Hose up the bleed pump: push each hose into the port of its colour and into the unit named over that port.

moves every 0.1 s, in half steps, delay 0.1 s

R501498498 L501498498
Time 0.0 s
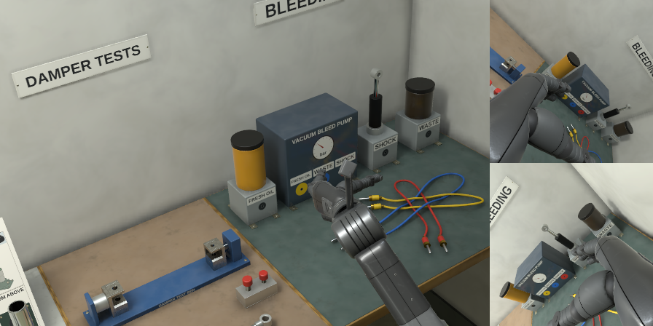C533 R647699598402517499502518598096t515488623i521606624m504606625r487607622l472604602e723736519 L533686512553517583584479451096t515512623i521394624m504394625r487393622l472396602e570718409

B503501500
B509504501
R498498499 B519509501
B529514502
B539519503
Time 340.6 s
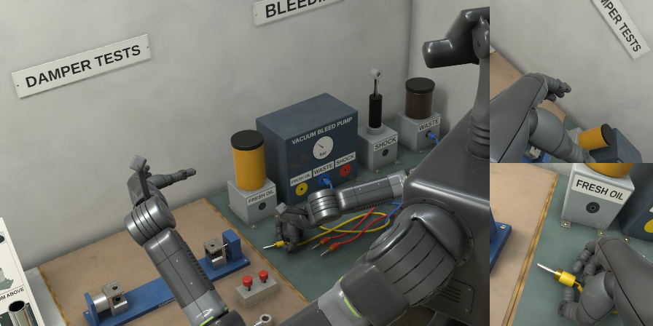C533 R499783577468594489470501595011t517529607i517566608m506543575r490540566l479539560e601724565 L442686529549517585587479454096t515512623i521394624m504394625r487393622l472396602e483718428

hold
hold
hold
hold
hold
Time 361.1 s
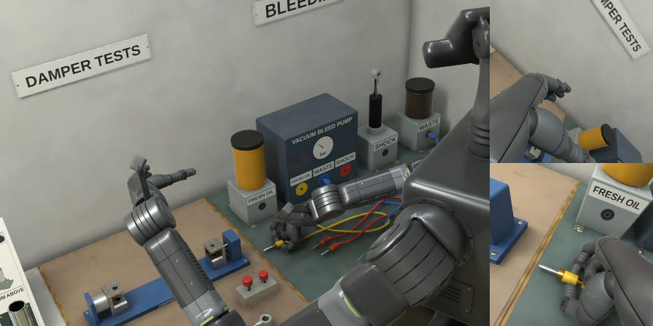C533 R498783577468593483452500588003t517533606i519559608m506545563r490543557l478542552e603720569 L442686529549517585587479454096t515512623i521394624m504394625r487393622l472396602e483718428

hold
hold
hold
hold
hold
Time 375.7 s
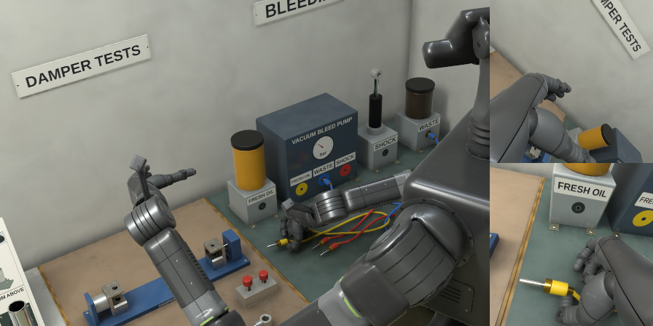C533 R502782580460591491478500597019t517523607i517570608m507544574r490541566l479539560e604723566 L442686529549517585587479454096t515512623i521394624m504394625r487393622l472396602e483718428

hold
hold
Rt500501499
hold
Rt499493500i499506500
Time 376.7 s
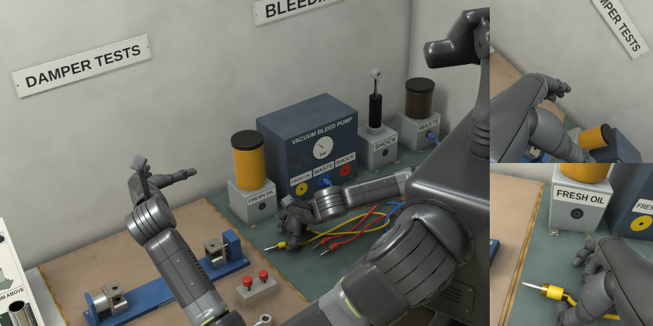C533 R501779581459591491478499598040t515511621i515587623m507544574r490541566l479539560e604723567 L442686528549517585587479454096t515512623i521394624m504394625r487393622l472396602e483718428

R502516496t500490501i500505502
R500516496t499490499i500501500
R500512496
R500510498t498504500i500497500
R500506498t498512500i500489501m500500497r500500497l500500497
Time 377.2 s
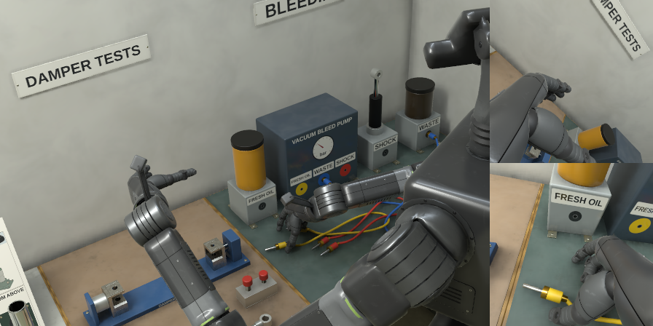C533 R501779582460591491478500598052t518501624i515593625m507544574r490541566l479539560e604722567 L442686528549517585587479454096t515512623i521394624m504394625r487393622l472396602e483718428

R502504500t498515500i501488501
R502502502t498510500i500491501m500500497r500500497
R502502502t498501500i500498500m500500497r500500497l501501498
R502500502t499496500i500501500m500500497l501501498
R502498504t499495500i500503500m500500497r500500497l500500498
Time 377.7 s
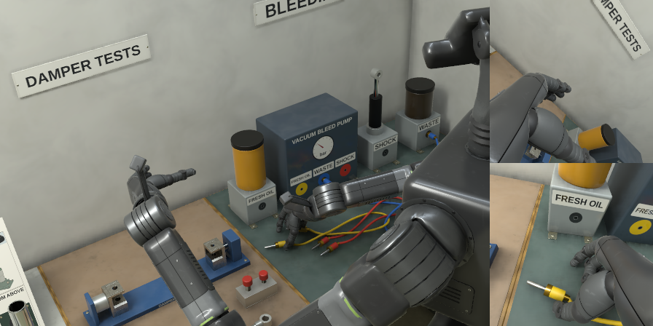C533 R501779582460591491478500597039t516511625i515586626m507544569r490541561l479540556e604722567 L442686529549517585587479454096t515512623i521394624m504394625r487393622l472396602e483718428

Rt499495500i500504500r500501498l500500498
R502496504t500496500i500504499r500501500l500500499
R502496502t500497500i500503499m500500501l500500501
Rm500500502r500500502l500500502
R502498500t500496500i500502500m500500506r500499505l500499504
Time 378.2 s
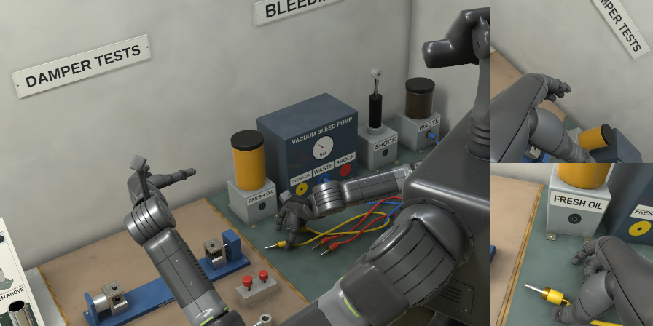C533 R501778583460591491478500597047t515505625i515591625m507544569r490541561l478540555e604722568 L442686529549517585587479454096t515512623i521394624m504394625r487393622l472396602e483718428

Rm500500506r500499505l500499504
Rr500499503l501499503
Rt500501500i500497499r500500502
R501498494500496500500t500505496i500492490
R499498490500490500500t500509489i500488483
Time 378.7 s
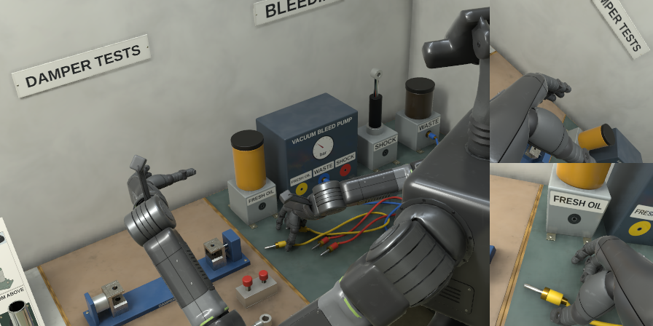C533 R501778583460591490477500597046t515504624i515587623m507544574r490540566l479539559e604722568 L442686529549517585587479454096t515512623i521394624m504394625r487393622l472396602e483718428

R498498486500484500500t501512483i501490485
R496498483500482500500t500509486i501490492
R494498481500478500500t501511492i502490498
R494500479500478500500t501510497i501494499
R496500481500480502500t501510499i500494499
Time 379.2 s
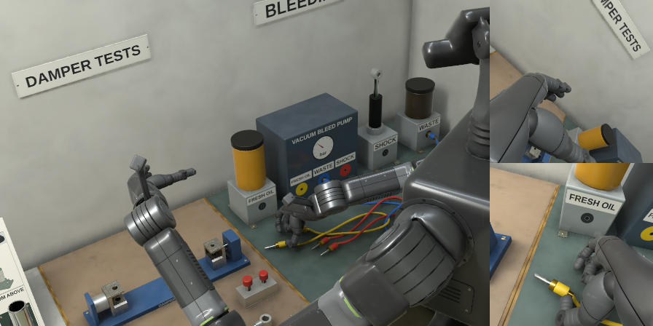C533 R500779579463591484462500593020t517522607i517570608m507544574r490540566l479539559e605720569 L442686529549517585587479454096t515512623i521394624m504394625r487393622l472396602e483718428

R496502483500482502500t500500499i500497499
R497502490500486500500t500504498i502491497m500500498r500500498l500501499e499490508
R499504492500492500500t500498500i500498500m499500500r499500500l500500501e495492505
R500506496500496500500t501502501l500500501
R500506496t500502500i500499500l500500501
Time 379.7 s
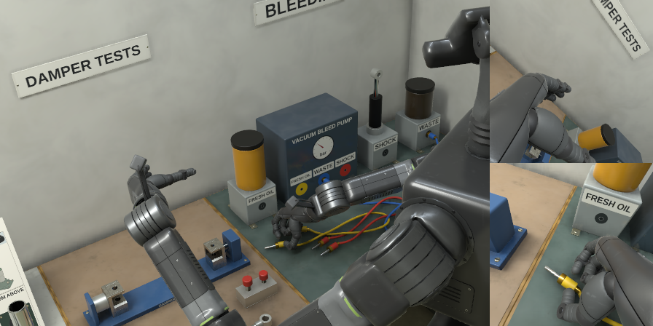C533 R499780576464591481453500588014t517525606i518565607m506544574r490540566l479539560e605719570 L442686529549517585587479454096t515512623i521394624m504394625r487393622l472396602e483718428

R500506498t501511496i502490495m500500497r500500498l500500498
R502506498t500501499i500499500m501500500r501500500l500500499
R502506500t500498501i499504502l501500500
R502506500i498507503m500500502r500500501l500500501
R500504498l500500501
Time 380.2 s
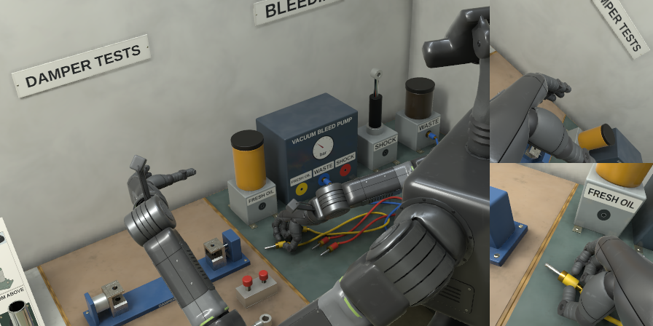C533 R499782576464591481453500588011t517528606i518565607m507543574r490540566l479539559e605719570 L442686529549517585587479454096t515512623i521394624m504394625r487393622l472396602e483718427

R502504498
R502502498
hold
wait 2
Rt500505500i501495500
R500498500
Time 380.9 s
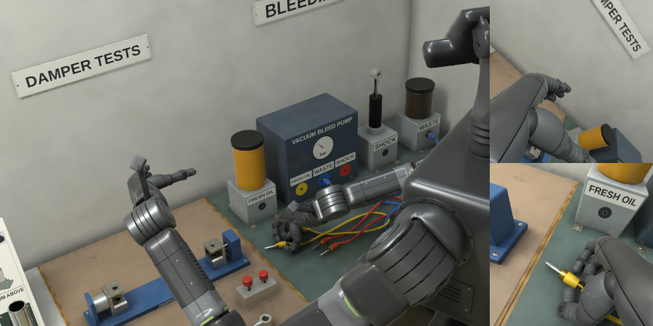C533 R499783576464591481453500588012t517528606i517566607m506543574r490540566l478539560e605720569 L442686529549517585587479454096t515512623i521394624m504394625r487393622l472396602e483718428

Ri501495500
Rt500502500i500495500
Rt500500499i500497499
R502498498t501509495i502490494m500500497r500500498l501500498
Rt502518490i504483489r500500497
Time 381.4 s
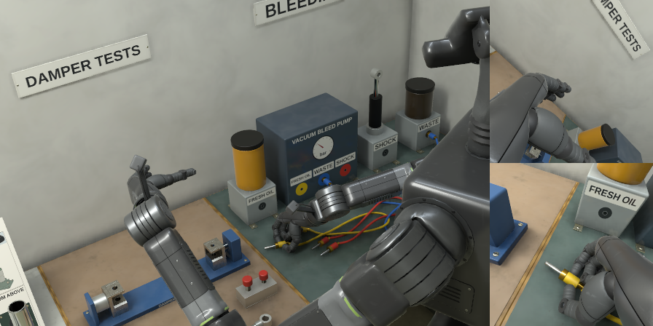C533 R499783576464591481453500588005t517531606i518560608m506543574r490540566l478539560e605720569 L442686529549517585587479454096t515512623i521394624m504394625r487393622l472396602e483718428

Rt503520489i504482488m500500497l501500497
Rt503520490i504480488m500500497r500500497
Rm500500497r500500497l501500497
Rm500500497r500500497
Rt503520489i504480486m500500497r500500497l500501498
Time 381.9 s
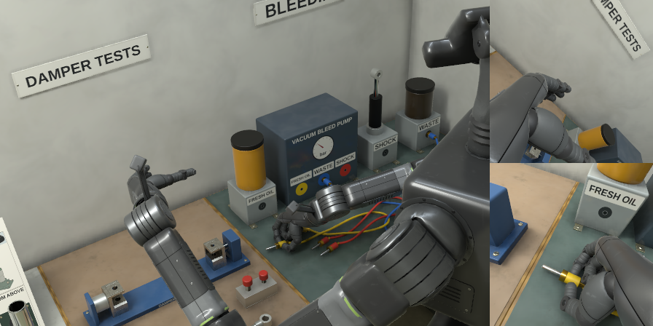C533 R499783576464591481453500588001t517535605i519559608m506543569r490540561l479539555e605720569 L442686529549517585587479454096t515512623i521394624m504394625r487393622l472396602e483718428

Rm500500497r500501497l500500498
hold
Rm500500497r500501498l500501498
R500494500
R500488500500502500500
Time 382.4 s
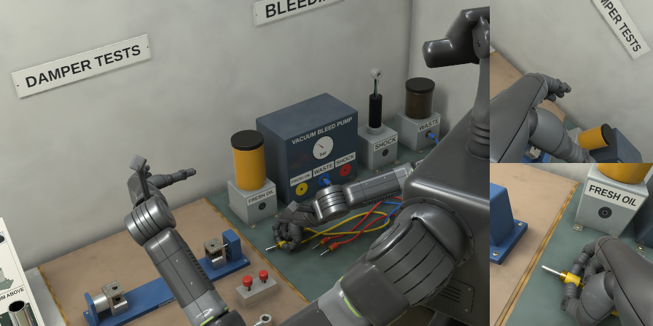C533 R499783576464591481453500588001t517535605i519559608m506544564r490541558l479540552e605720569 L442686529549517585587479454096t515512623i521394624m504394625r487393622l472396602e483718428

R502480500500512500500m500501499r500501499l500501499
R502474498498524498500
R502472496496536498500
R500472498494544497500i504480485m500501500r499501499
R502474500494548497500e468514480
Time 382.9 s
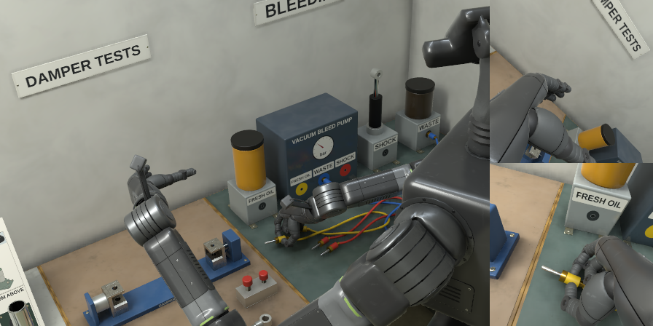C533 R499777576462591487473503596002t516535605i519559608m506545563r490542556l478541551e603722567 L442686529549517585587479454096t515512623i521394624m504394625r487393622l472396602e483718428

R502476504494548497500
R501478506494548497500
R499482506494548497500
R501484508494548497500
R501486512492548499500
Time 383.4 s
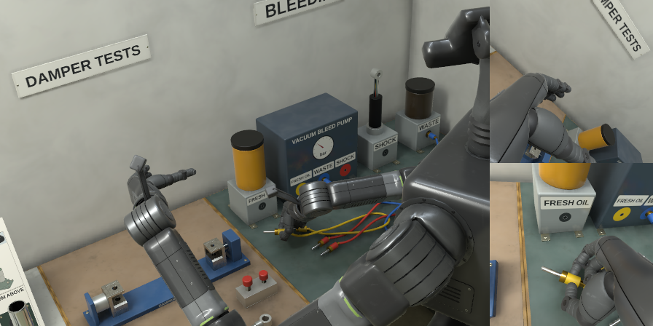C533 R499773578460592497513508599002t516535605i519559608m506545563r490542556l478541551e594725561 L442686529549517585587479454096t515512623i521394624m504394625r487393622l472396602e483718428

R502490514492548499500e456500481
R500494514494548499500
R500496514494548501500
R500496516494548501500
R500498516494548503500
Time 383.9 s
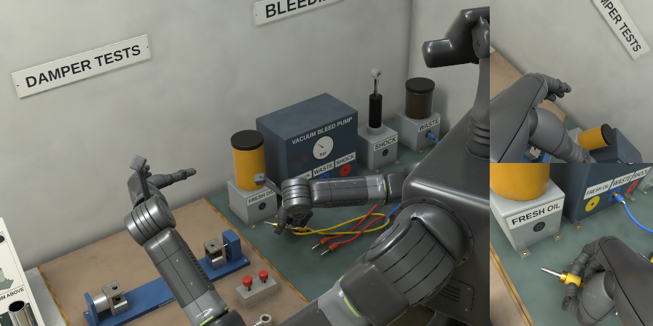C533 R499772583461592508551514585002t516535605i519559608m506545563r490542556l478541551e584725556 L442686529549517585587479454096t515512623i521394624m504394625r487393622l472396602e483718428

R498498516496548503500t506519488
R496498520496548503500
R494498517494546503500
R492498519496544503500
R488498519498536504500
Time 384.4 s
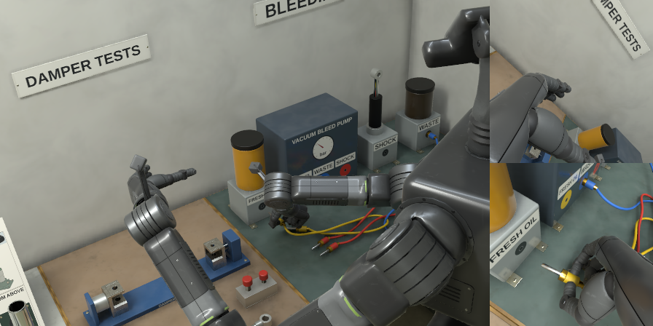C533 R499773588464592517577519561002t519535606i519559608m506545563r490542556l478541551e575724551 L442686529549517585587479454096t515512623i521394624m504394625r487393622l472396602e483718427

R488498513498522504500
R493498509500510502500
hold
Rt502518489
R500496500500500500500
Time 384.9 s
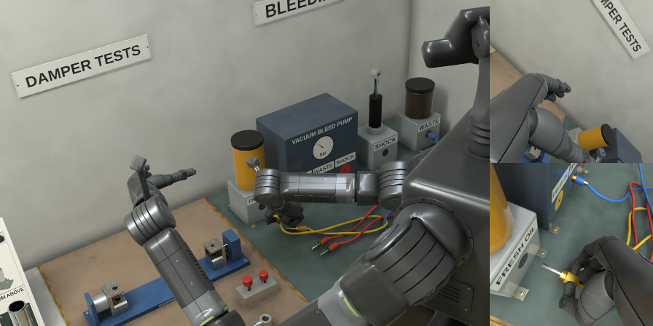C533 R497773590465591521584521550002t519535606i519559608m506545563r490542556l478541551e568720549 L442686528549517585587479454096t515512623i521394624m504394625r487393622l472396602e483718427

hold
hold
hold
R506498503 B501502500
R511498505 B502504500
R515498508e512502514 B503507500
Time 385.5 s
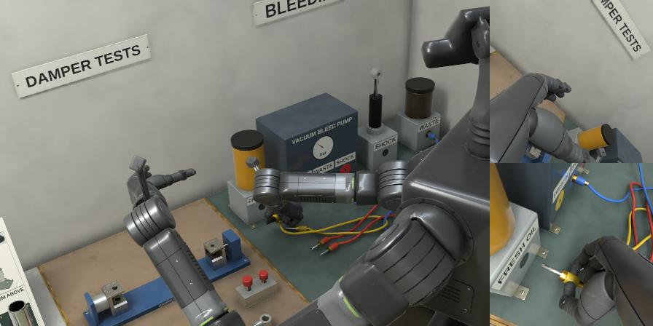C533 R497773590465591521584521550002t519535606i519559608m506545563r490542556l478541551e568721550 L442686528549517585587479454096t515512623i521394624m504394625r487393622l472396602e482718427

R517498508 B503509500
R521498511 B504511500
R525498511 B504512500
R529498514 B505513500
R530498516 B506514500
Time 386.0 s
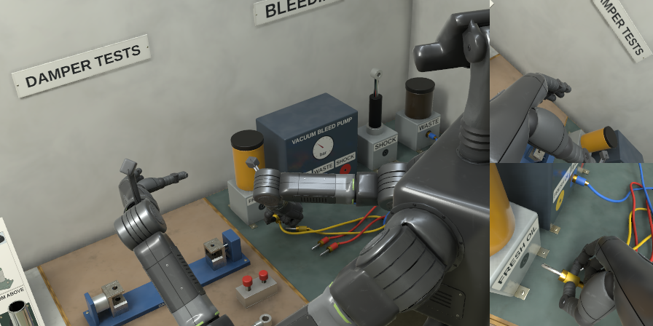C533 R497773590465591521584521550002t519535606i519559608m506545563r490542556l478541551e568722549 L437686525549517585587479454096t515512623i521394624m504394625r487393622l472396602e477718424

R532498518 B506515500
R532498518 B506515500
R532498518i505479484 B506515500
R530496516 B506515500
R530498518 B505514500
